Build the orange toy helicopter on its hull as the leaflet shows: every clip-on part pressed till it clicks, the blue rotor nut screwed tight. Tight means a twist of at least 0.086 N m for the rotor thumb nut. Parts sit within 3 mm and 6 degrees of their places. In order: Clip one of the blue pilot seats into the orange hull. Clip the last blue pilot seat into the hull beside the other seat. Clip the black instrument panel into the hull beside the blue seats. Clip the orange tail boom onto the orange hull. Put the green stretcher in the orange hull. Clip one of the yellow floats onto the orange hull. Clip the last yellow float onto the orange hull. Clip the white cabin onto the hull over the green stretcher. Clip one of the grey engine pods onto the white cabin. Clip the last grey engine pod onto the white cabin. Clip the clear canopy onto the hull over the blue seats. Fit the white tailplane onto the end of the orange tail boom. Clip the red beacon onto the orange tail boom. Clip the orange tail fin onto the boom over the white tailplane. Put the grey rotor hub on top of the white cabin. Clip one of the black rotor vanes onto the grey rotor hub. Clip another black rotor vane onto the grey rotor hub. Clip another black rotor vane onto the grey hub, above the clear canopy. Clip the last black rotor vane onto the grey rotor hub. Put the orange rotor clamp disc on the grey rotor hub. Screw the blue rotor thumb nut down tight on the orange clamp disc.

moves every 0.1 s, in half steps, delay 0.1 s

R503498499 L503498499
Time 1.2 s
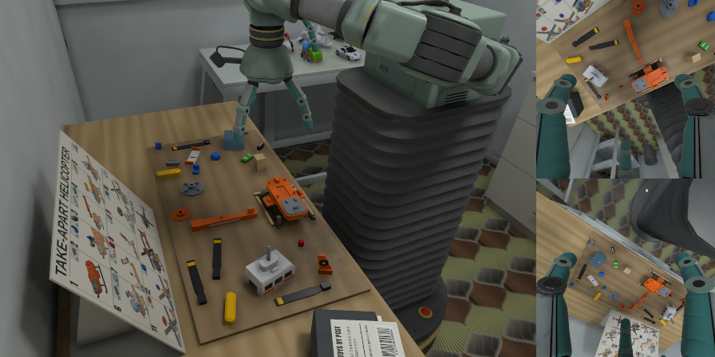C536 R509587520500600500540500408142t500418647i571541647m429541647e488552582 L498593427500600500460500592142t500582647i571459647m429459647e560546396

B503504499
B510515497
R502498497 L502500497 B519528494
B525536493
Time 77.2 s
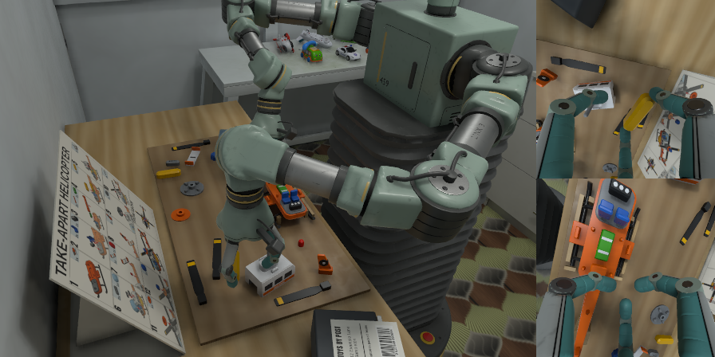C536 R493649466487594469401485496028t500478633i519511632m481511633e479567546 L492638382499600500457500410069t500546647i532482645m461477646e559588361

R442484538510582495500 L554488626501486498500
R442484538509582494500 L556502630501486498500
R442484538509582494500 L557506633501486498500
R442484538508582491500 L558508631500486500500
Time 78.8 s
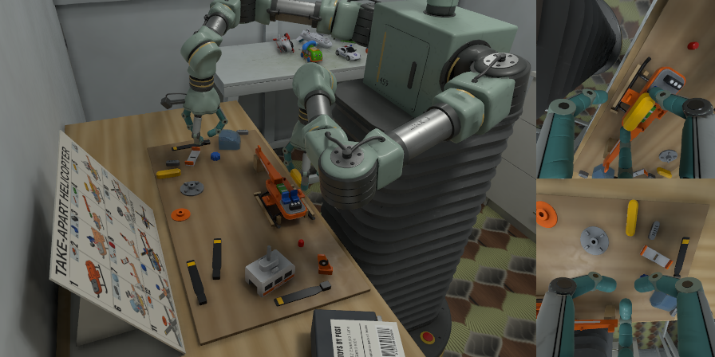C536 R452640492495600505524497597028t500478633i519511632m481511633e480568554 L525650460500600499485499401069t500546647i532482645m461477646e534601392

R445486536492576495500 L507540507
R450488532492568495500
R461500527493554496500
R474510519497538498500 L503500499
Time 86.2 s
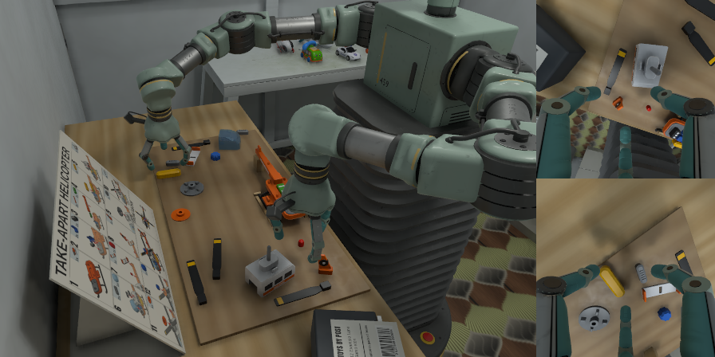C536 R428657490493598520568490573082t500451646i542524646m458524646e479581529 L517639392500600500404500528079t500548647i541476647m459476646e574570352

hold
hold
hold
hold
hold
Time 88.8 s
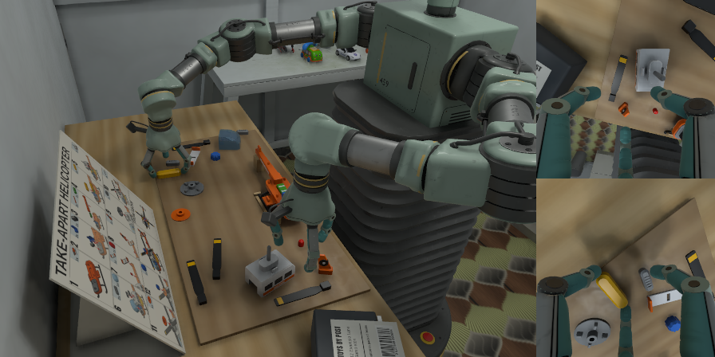C536 R428664491494598520570490571076t500454647i539523646m460524647e479585528 L517641389499600499406499535079t500548647i541476647m459476646e576571352

Ri496498500
Rt500503500i498499500m503497500
Rt500507499i496497499m507495499
hold
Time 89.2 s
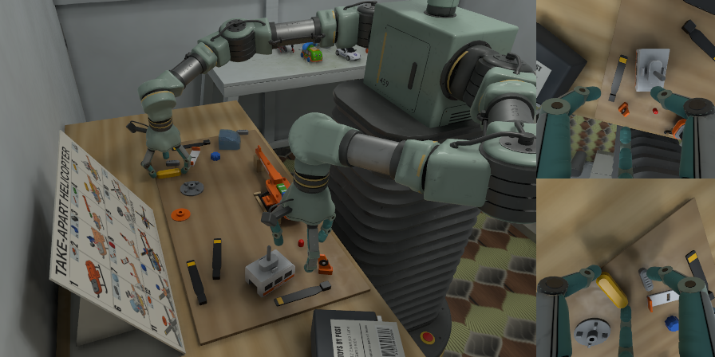C536 R428664491494598520570490571074t500454647i536521646m460524647e479585528 L517641389499600499406499535079t500548647i541476647m459476646e576571352

Rt500506499i496498499m507495499
Ri498499500
Rm505493499
R503490502
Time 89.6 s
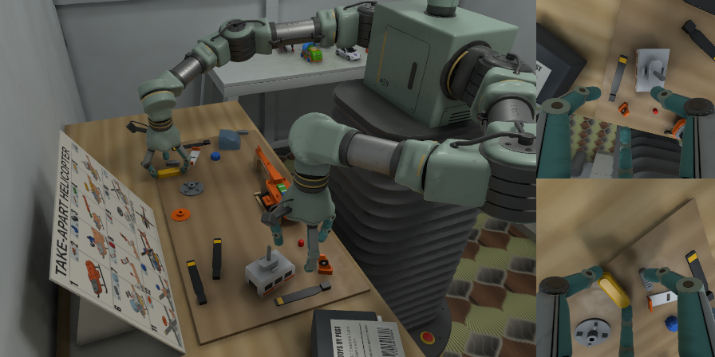C536 R428664491494598520570490571069t500455646i532519645m462525646e479585528 L517641389499600499406499535079t500548647i541476647m459476646e576571352

R503480502
R511464498500496500500
R525450488500486500500
R548446474500470500500
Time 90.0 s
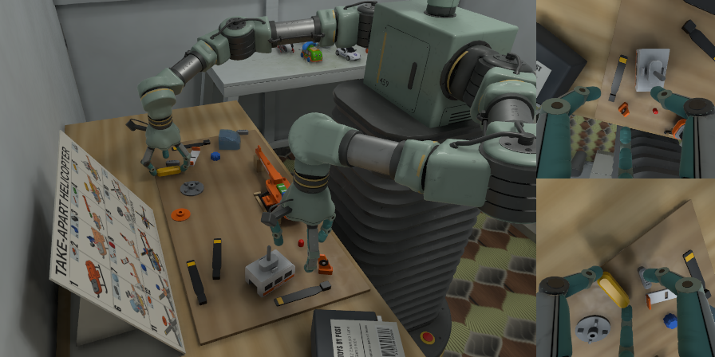C536 R429661491494598520569490572069t500455646i532518646m462524646e479582529 L517641389499600499406499535079t500548647i541476647m459476646e576571352

R575454458500450500500
R597468446500436500500
R610480438500428500500
R614488436500426500500
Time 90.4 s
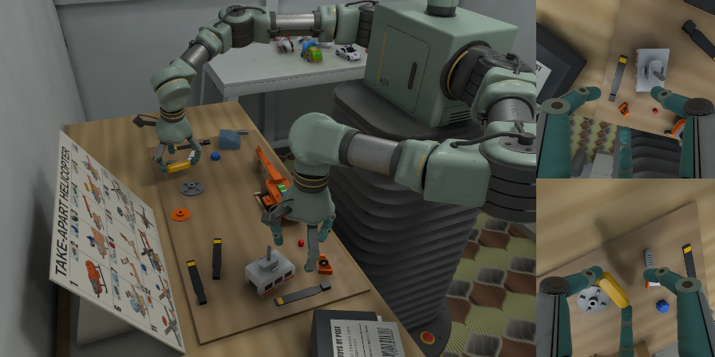C536 R440654483488598517546490588069t500455646i532518646m462524646e478575533 L517641389499600499406499535079t500548647i541476647m459476646e576571352

R614492436500426500500m504492499
R614492436498426499500
R614492436498424499500
R614492436498424499500
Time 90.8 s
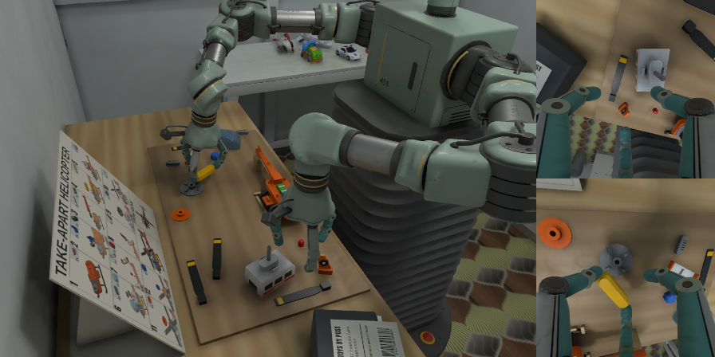C536 R456653473482598512511490599069t500455646i532518646m461524646e479573532 L517641389499600499406499535079t500548647i541476647m459476646e576571352

R614492436498424499500
R613492437501426498500
R613492437501426498500
R609492440500428500500
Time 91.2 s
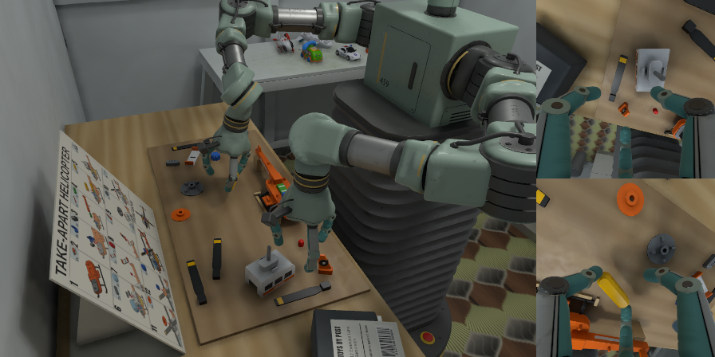C536 R476652460479598503464490593069t500455646i532518646m461524646e480570523 L517641389499600499406499535079t500548647i541476647m459476646e576571352

R602492442498432499500
R586500453498442499500
R562512467499458497500
R538516482499476497500
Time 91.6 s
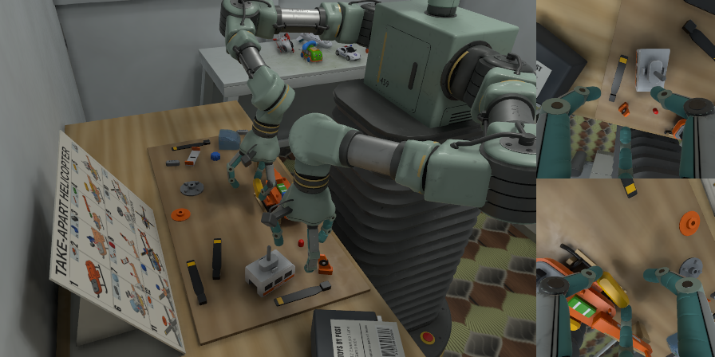C536 R492652451480598495432490573069t500455646i532518646m461524646e481569515 L517641389499600499406499535079t500548647i541476647m459476646e576571352

R519512493498488499500
hold
hold
R501498503500500500500
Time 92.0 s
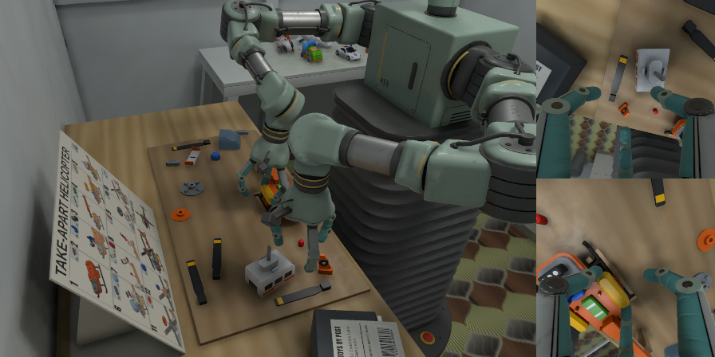C536 R495654449481598493427491567069t500455646i532518646m461524646e482570513 L517641389499600499406499535079t500548647i541476647m459476646e576571352

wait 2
R501500503
R501504503498498499500
R499508504
R499512504
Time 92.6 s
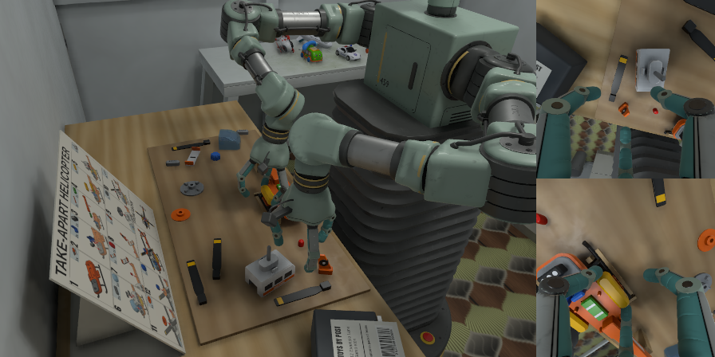C536 R495655449481598493426491567069t500455646i532518646m461524646e482571514 L517641389499600499406499535079t500548647i541476647m459476646e576571352

hold
hold
R502500501500500500500
hold
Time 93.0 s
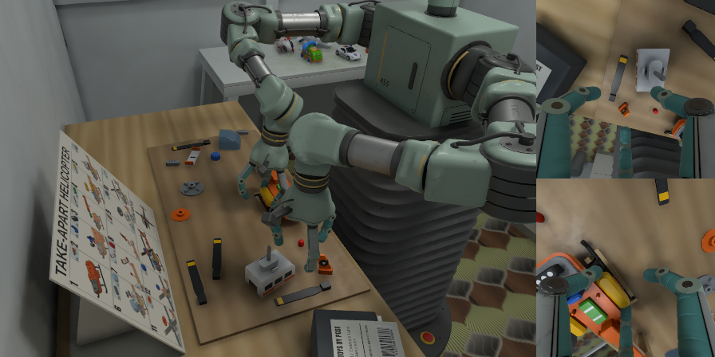C536 R495656449482598492426491567069t500455646i532518646m461523646e481572514 L517641389499600499406499535079t500548647i541476647m459476646e576571352

hold
hold
R501506503
R501512503
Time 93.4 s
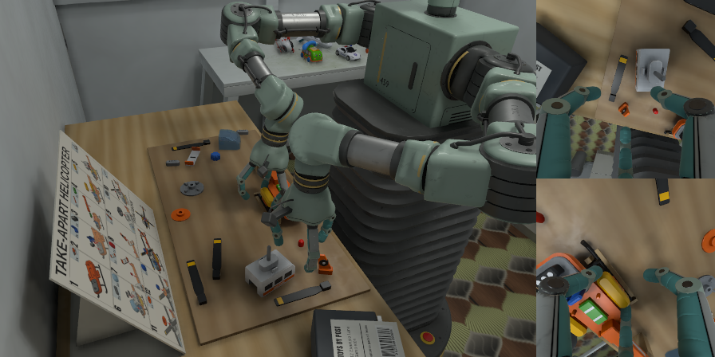C536 R495656449482598492426491567069t500455646i532518646m461523646e481572514 L517641389499600499406499535079t500548647i541476647m459476646e576571352

R502512501
hold
hold
R501508503
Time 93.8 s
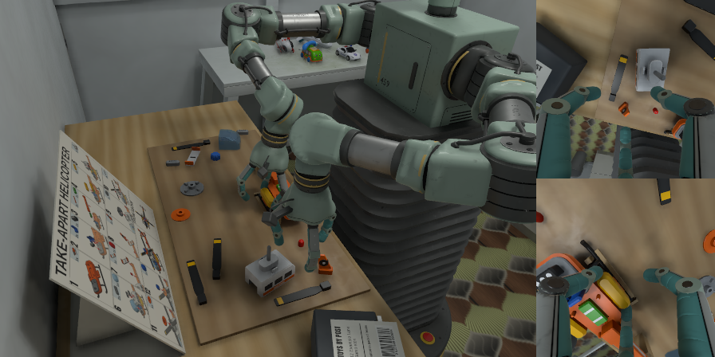C536 R495657449482598493426491567068t500456646i532518646m462524646e482573513 L517641389499600499406499535079t500548647i541476647m459476646e576571352

hold
hold
R501502503t500502500m502496500 L491488506
R502498501t500501500m500501500 L480480513
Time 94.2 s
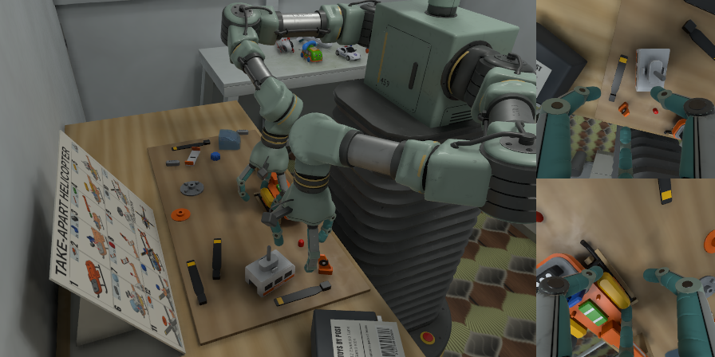C536 R495657449482598493426491566068t500456646i532518646m462524646e482573513 L517641389499600499406499535079t500548647i541476647m459476646e576571352

Rt500498500i501501500m499501500 L456482524501500498500
Rt500497500i503502500m497501500 L440498533
R499492502t500496500i504502500m496501500 L435522537
R497484501t500496500i508505500m495501500 L443544532501500498500
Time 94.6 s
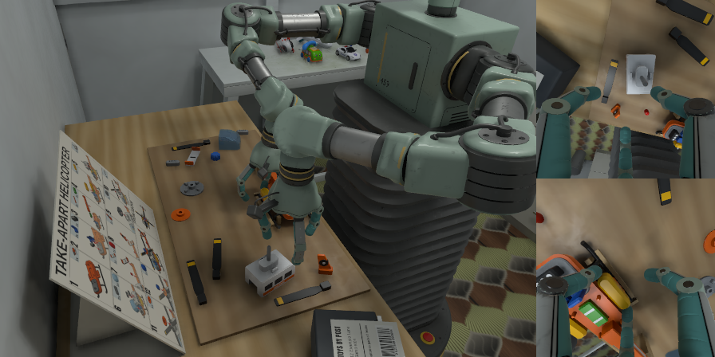C536 R495657448482598493426491567074t500453646i534520646m460527646e482573513 L508640393500600500406500535079t500548647i541476647m459476646e567571356

R497470501t500498500i508505500m495500500 L462552521
R499460502i506504501m498499500 L482548512
R502450504m501498501 L495532504
R502444511500504500500
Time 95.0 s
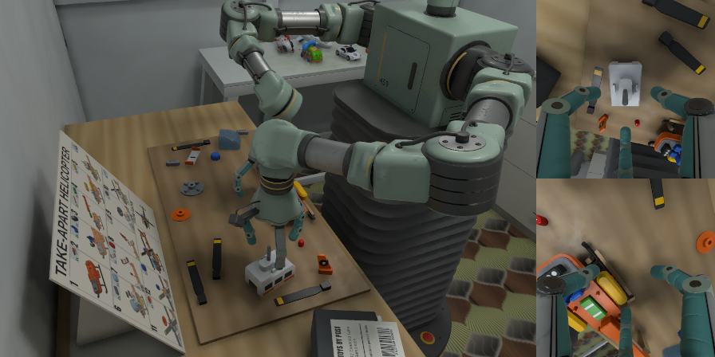C536 R495652448482598492426491567083t500451646i542525646m456526646e482569514 L503648396501600501406500535079t500548647i541476647m459476646e562575359

R496444536501518498500i501500500
R490450567502534497500
R484468597502548494500
R480484618502558494500
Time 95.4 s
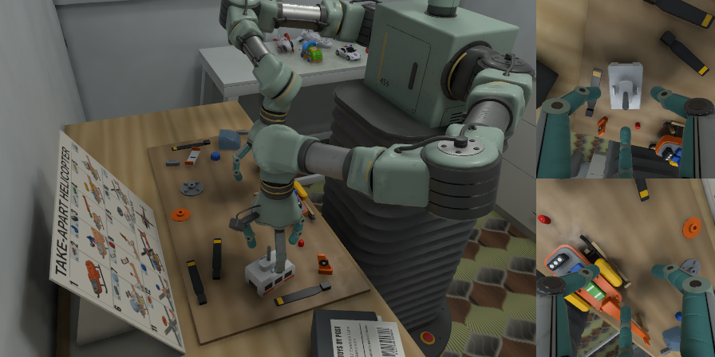C536 R493644457482598496437492577083t500451646i543525646m457525647e481563522 L503649396500600501406500535079t500548647i541476647m459476646e562576359

R480498630500564493500
R479506634500566493500
R479508634500568493500
R479508634500568493500
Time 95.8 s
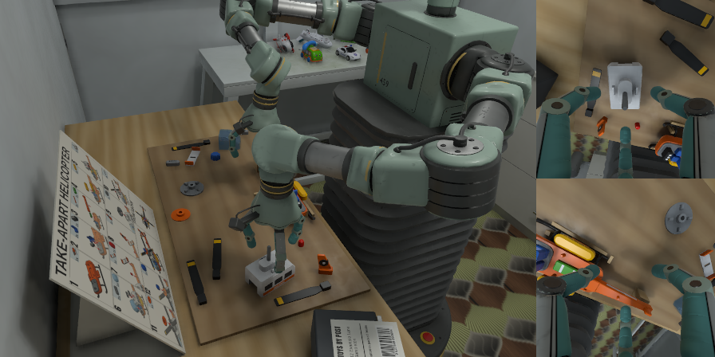C536 R490644478486599501469494595083t500451646i543525646m457525647e479565542 L503649396500600500406500535079t500548647i541476647m459476646e562576359

R477508633500568493500
R479508634498568492500
R479508634497568493500
R479508634497566493500
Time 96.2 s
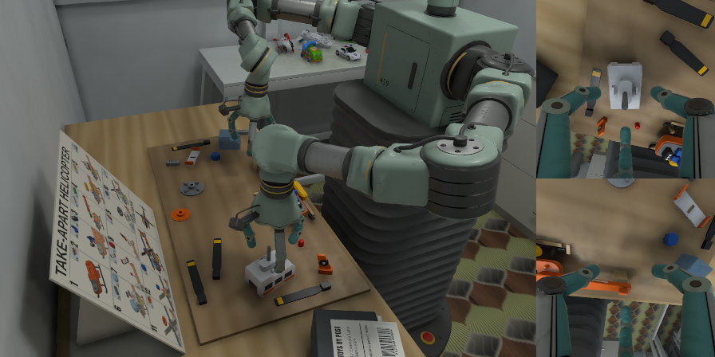C536 R486646500491600504507496600083t500451646i543525646m457525647e483569565 L503649396500600500406500535079t500548647i541476647m459476646e562576359

R479510634496566495500
R479510634496566495500
R479508634496568495500
R479508634496568495500
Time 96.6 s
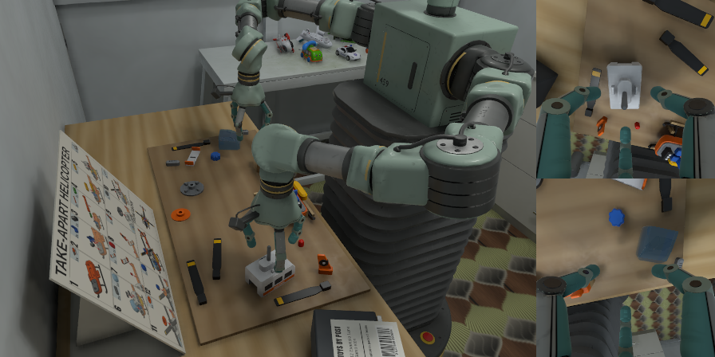C536 R482648522496600504543498590083t500451646i543525646m457525647e494572588 L503649396500600500406500535079t500548647i541476647m459476646e562576359

R479510634495568497500 L502498501
R480514630495566497500
R481526617494558498500
R484540597496548499500
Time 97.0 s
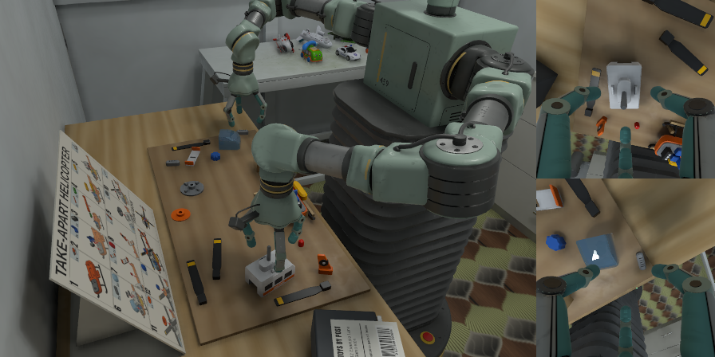C536 R479651544500600501573499568083t500451646i543525646m457525647e509576605 L503649396500600500406500535079t500548647i541476647m459476646e561576359

R492550564497532501500 L503498499
R497550534500518500500
R500534512
R501516503
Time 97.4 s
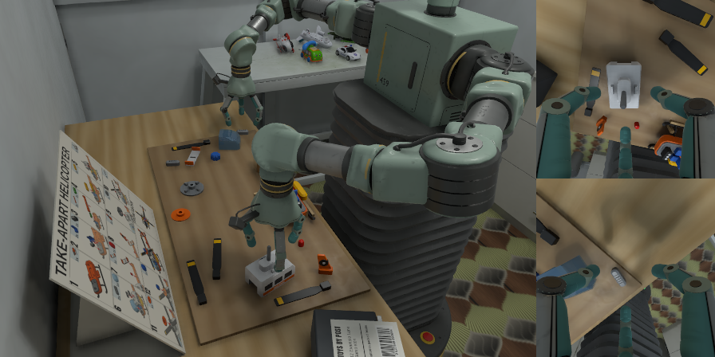C536 R478659552500600500582500557083t500451646i543525646m457525647e514579609 L503649396500600500406500535079t500548647i541476647m459476646e561576359

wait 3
R503498499
hold
L502498497
hold
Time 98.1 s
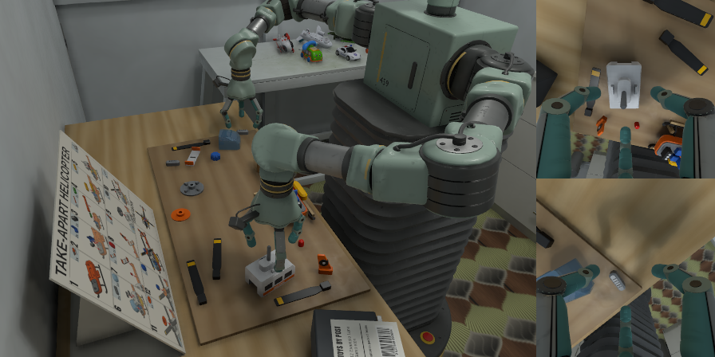C536 R478660552500600500582500557083t500451646i543525646m457525647e514579609 L503649396500600500406500535079t500548647i541476647m459476646e561576359

hold
L504498498
hold
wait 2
Rt500508500i493496500m507496499 L503514499
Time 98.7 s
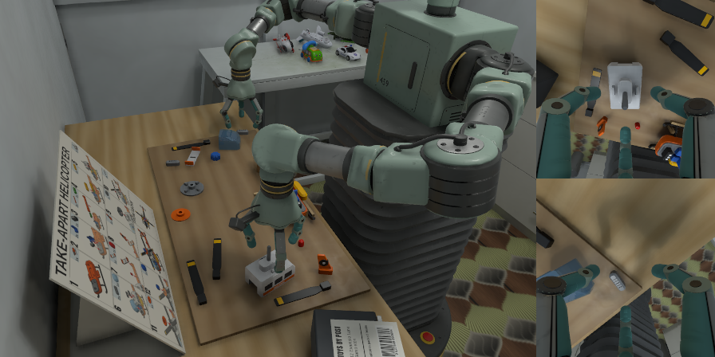C536 R478660552500600500582500557083t500451646i543525646m457525647e514579609 L503649396500600500406500535079t500548647i541476647m459476646e562576359

Rt500512500i490494500m510494499 L504532498
Rt500512500i490494500m510494500 L506550499
Rt500502500i497499500m503498500 L504558498
Rt500504499i494497499m506496499 L503552499
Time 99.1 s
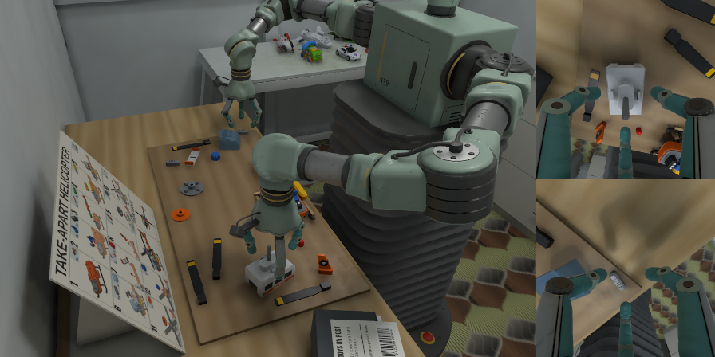C536 R478660552500600500582500557060t500463646i534519647m467519646e514579609 L504656396500600500406500535079t500548647i541476647m459476646e561580359

Rt500501500i499500500m501500500 L503540499499500502500
Rt500504499i495497499m504498499 L503522499
Rt500501501i499499501m501500501 L503510499
Rt500502500i497498500m503498500
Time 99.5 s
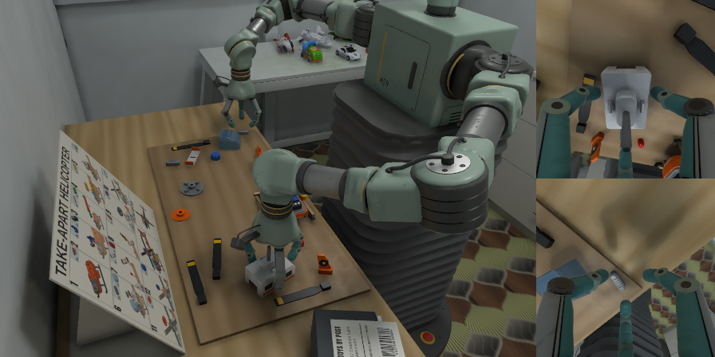C536 R478660552500600500582500557053t500465646i530517646m470518646e514579609 L504662395500600500406500535079t500548647i541476647m459476646e561583359

R503500499t500499501i501500501m499500501
R504512498t500500501m499500500
R504526498500498500500
R504530498
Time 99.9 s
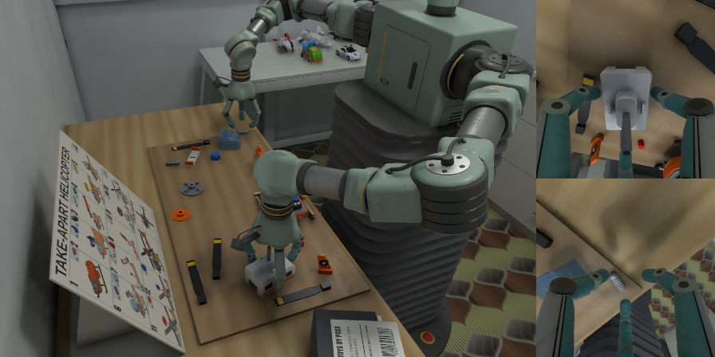C536 R478662552500600500582500557054t500465647i530517647m470517646e513580609 L504662395500600500406500535079t500548647i541476647m459476646e561583359

R504528498t500500499
hold
hold
R503500499
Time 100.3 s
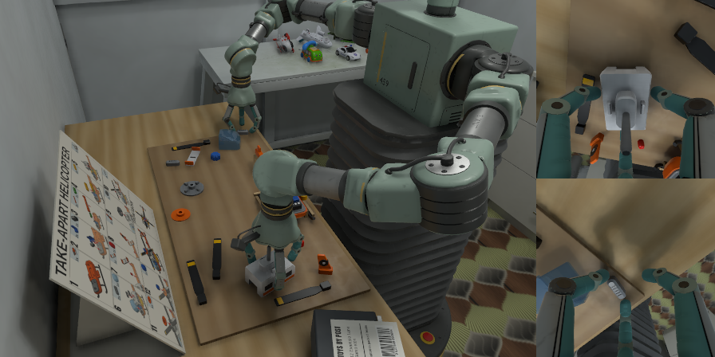C536 R478665552500600500582500557054t500465646i531517647m470517646e512581608 L504662395500600500406500535079t500548647i541476647m459476646e561583359

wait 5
R502496497
hold
hold
hold
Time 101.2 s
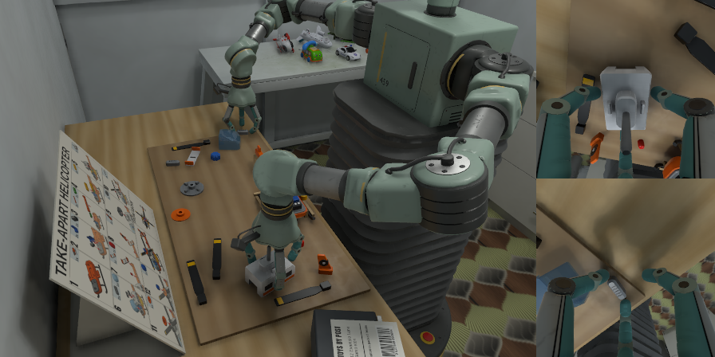C536 R478666551500600500582500557054t500465646i531517647m469517646e512581608 L504662395500600500406500535079t500548647i541476647m459476646e561583359

hold
Rt500507500i495497499m507496500 Lt500495500i496503500m504503500
Rt500510500m509495500
Rt500504500i495497500m504498500 Lt500495500i496503500m504503500
Rt500498500i496498500m499500500 Lt500495500i496502500m504502500
Ri496498501 Lt500495500i496502500m504502500
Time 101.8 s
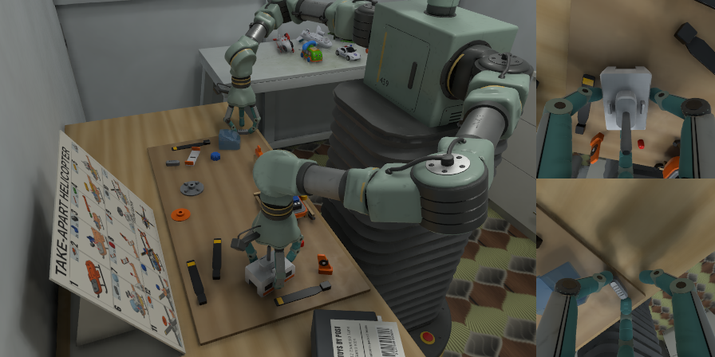C536 R478665551500600500582500557044t500470647i526515647m474516647e512581608 L504662395500600500406500535070t500543647i537479647m463479646e561583359

Rt500504499i498499499m504497499 Lt500499500i496502500m504502500
Rt500507499i496498498m508495498 Lt500498499
Lt500495499i494504499m506504499
Lm505503499
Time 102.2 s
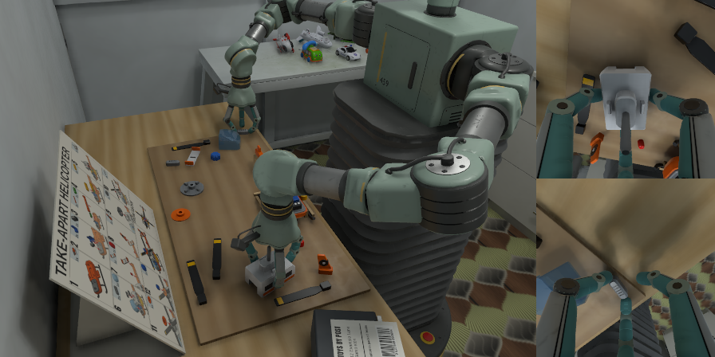C536 R478665551500600500582500557039t500471647i521512645m476516647e512581608 L504662395500600500406500535066t500541646i535479647m464479647e561583359

Rm504494498
Rm504493498
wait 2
L502484501
L502470504500498500500
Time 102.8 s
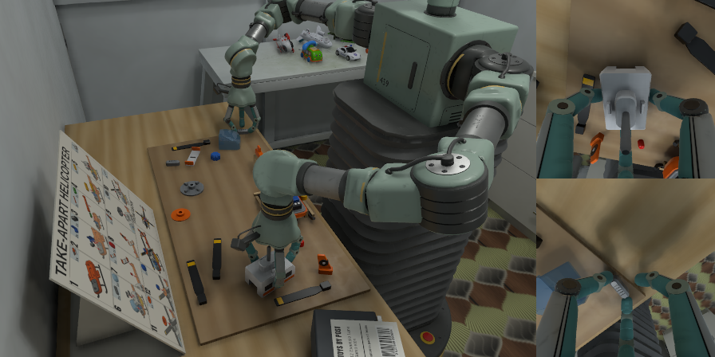C536 R478665551500600500582500557038t500471647i520512645m476516647e512581608 L504662395500600500406500535065t500541646i535480647m465480647e561583359

L503448517500490500500
L505436537500480500500
L506432571500462500500
Rt500505498m503493498 L507438600500446500500
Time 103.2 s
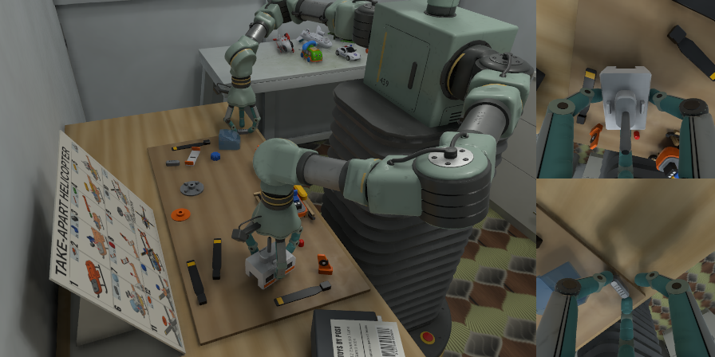C536 R478665551500600500582500557038t500471647i520512645m476516647e512581608 L504654399500600500404500529065t500541646i535480647m465480647e560579360

L508444620500436500500
L508450630500430500500
L509454632500428500500
R503498499 L510456635502426501500
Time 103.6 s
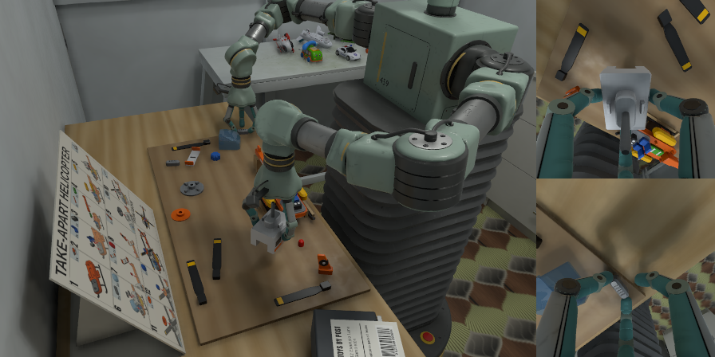C536 R478665551500600500582500557038t500471646i520512645m475516647e512581608 L505645418500600499400500493065t500541646i535480647m465480647e549578368

L511456634503426499500
L511458634503426499500
L510462635501424498500
L509472632500426500500
